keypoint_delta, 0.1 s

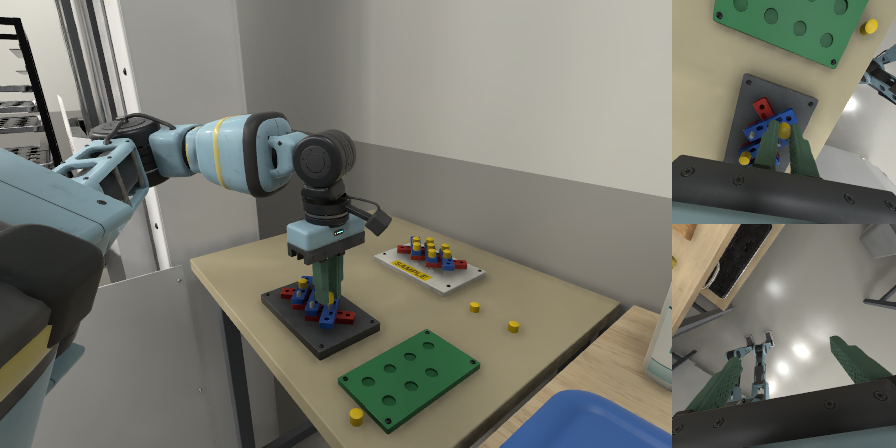R 102 92 -374, 0 100 0, 1 0 -100, 110. L -17 306 500, -1 100 -1, -74 -1 -68, 15. Base. Camera 388, -1 36 93, 100 2 0

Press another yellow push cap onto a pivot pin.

R500500500 L501501521510501513491500490
